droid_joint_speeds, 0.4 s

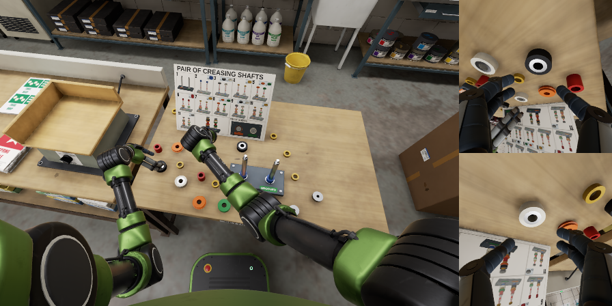R joints -38 28 66 -40 -75 -65, 638 136 78, 39 33 -86, -49 86 10, 67, tips 0 -42 145, 12 42 146, -12 42 146. L joints 24 1 102 14 -61 -154, 547 327 76, 26 -44 -86, 76 64 -10, 67, tips 0 43 145, 12 -41 147, -12 -41 146. Torso joints 706. Base. Head 0 58. Camera 102 2 857, 52 0 -85, 0 -100 0

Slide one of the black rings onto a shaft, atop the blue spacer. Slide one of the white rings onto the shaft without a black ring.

[-0.01, 0.04, -0.37, -0.11, 0.24, 0.24, 0.58, 0.000, 0.022, 0.000, 0.000, -0.019, 0.000, 0.000, -0.019, 0.000, 0.00, -0.02, -0.26, 0.03, 0.27, -0.09, 0.58, 0.000, -0.021, 0.000, 0.000, 0.019, 0.000, 0.000, 0.018, 0.000, 0.000, 0.000, 0.000, 0.000, 0.00, 0.00]
